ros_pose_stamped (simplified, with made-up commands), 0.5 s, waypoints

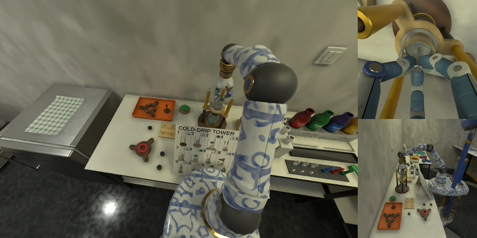R 584 10 244, 0 -7 -100, 30 95 -6, 7, tips 0 -11 146, 10 5 146, -11 6 146. Base. Head 8 53. Camera 13 161 775, 59 8 -80, 14 -99 0
pose: {position: {x: 0.5839, y: 0.0099, z: 0.2443}, orientation: {x: 0.151, y: 0.988, z: -0.033, w: 0.004}}
gripper: {position: 0.0070}
thumb: {thumb_x: 0.0000, thumb_y: -0.0106, thumb_z: 0.1457}
index: {index_x: 0.0097, index_y: 0.0054, index_z: 0.1457}
middle: {middle_x: -0.0111, middle_y: 0.0063, middle_z: 0.1458}
base: {forward: 0.0000, left: 0.0000, turn_left: 0.000}
head: {pan: 0.140, tilt: 0.927}

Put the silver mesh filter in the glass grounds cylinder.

pose: {position: {x: 0.5846, y: 0.0088, z: 0.2401}, orientation: {x: 0.151, y: 0.988, z: -0.033, w: 0.004}}
gripper: {position: 0.0000}
thumb: {thumb_x: 0.0000, thumb_y: -0.0007, thumb_z: 0.1402}
index: {index_x: -0.0038, index_y: -0.0011, index_z: 0.1372}
middle: {middle_x: 0.0019, middle_y: -0.0027, middle_z: 0.1373}
